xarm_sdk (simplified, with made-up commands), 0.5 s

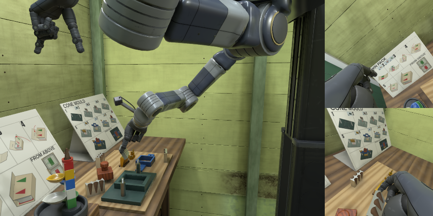R 499 -37 128, 43 12 -90, 28 -96 1, 37, tips 15 10 125, 15 81 126, 6 44 69, -10 41 62, -21 40 56. L 539 248 472, 0 0 -100, -100 0 0, 72, tips 15 12 123, 16 -105 124, 6 -44 74, -10 -40 66, -21 -39 60. Base. Camera 166 764 427, 21 -96 -18, -98 -22 -1
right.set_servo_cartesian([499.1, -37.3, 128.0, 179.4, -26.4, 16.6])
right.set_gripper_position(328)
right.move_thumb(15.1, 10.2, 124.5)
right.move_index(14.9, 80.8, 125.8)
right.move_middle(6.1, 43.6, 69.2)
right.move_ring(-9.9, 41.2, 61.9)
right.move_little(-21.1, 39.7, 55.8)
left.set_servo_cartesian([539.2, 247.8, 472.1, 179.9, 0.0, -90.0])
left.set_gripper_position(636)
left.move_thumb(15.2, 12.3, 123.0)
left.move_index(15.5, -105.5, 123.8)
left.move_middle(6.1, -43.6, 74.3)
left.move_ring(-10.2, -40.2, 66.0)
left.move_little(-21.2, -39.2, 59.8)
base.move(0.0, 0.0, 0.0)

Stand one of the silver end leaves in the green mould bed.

right.set_servo_cartesian([461.8, 37.6, 121.3, 180.1, -36.3, 2.8])
right.set_gripper_position(193)
right.move_thumb(15.2, 14.5, 124.5)
right.move_index(15.2, 76.6, 125.7)
right.move_middle(6.1, 43.7, 69.9)
right.move_ring(-10.0, 41.2, 62.1)
right.move_little(-20.7, 39.7, 55.9)
left.set_servo_cartesian([539.0, 248.4, 472.1, 180.0, 0.0, -90.0])
left.set_gripper_position(635)
left.move_thumb(15.1, 12.0, 123.1)
left.move_index(15.7, -105.7, 124.2)
left.move_middle(6.6, -43.3, 75.0)
left.move_ring(-10.3, -40.4, 65.8)
left.move_little(-21.6, -39.2, 60.4)
base.move(-0.2, -0.1, 0.0)
